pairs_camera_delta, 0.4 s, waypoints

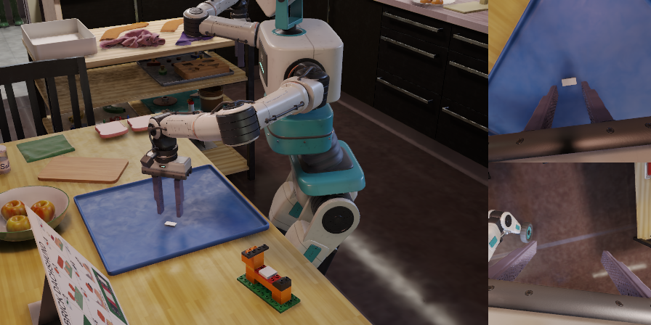R -18 -417 2335, 2 89 46, -9 -46 89, 128. L -207 134 1637, 1 89 46, -95 -13 27, 47. Base. Camera 1682, -2 -89 -46

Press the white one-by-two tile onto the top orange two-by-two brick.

L: position x=+1 y=+30 z=+16 | base forward=+0 left=+0 turn_left=+0.0
